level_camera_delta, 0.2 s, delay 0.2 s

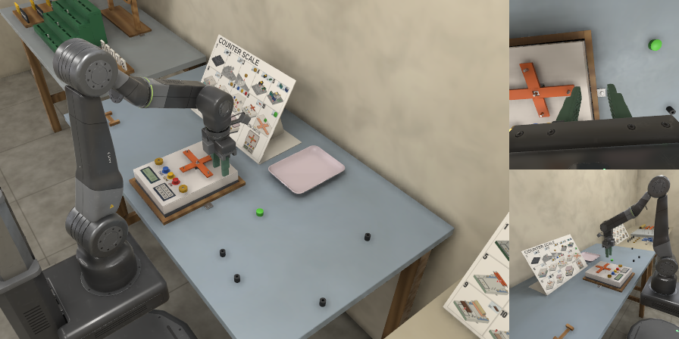R -111 934 1092, 0 100 1, 58 1 -81, 38. Base. Camera 1050, -1 65 76, 100 1 0

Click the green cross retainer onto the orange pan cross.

R589513438499500499501 B500500500
